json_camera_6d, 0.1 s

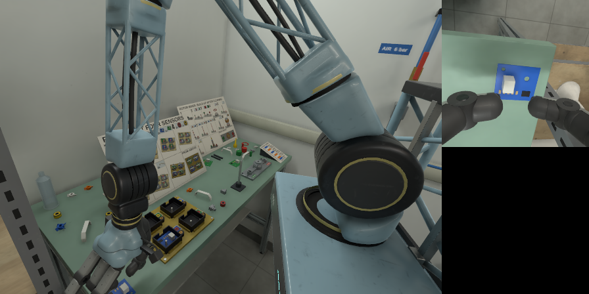R -239 321 524, -21 92 33, -50 19 -84, 24, tips 0 -25 158, 30 122 159, 0 23 160, -30 121 160. Base. Camera 584, 8 -90 -43
{"arm": {"position": [-0.239, 0.321, 0.524], "rotation": [0.838, 0.342, -0.425, -0.504, 0.187, -0.843], "gripper": 0.024, "thumb": [0.000, -0.025, 0.158], "index": [0.030, 0.122, 0.159], "middle": [0.000, 0.023, 0.160], "ring": [-0.030, 0.121, 0.160]}, "base": [0.000, 0.000, 0.000]}

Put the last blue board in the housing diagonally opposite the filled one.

{"arm": {"position": [-0.238, 0.321, 0.524], "rotation": [0.838, 0.343, -0.425, -0.503, 0.184, -0.844], "gripper": 0.024, "thumb": [0.000, -0.025, 0.157], "index": [0.030, 0.126, 0.156], "middle": [0.000, 0.023, 0.160], "ring": [-0.030, 0.126, 0.156]}, "base": [0.000, 0.000, 0.000]}
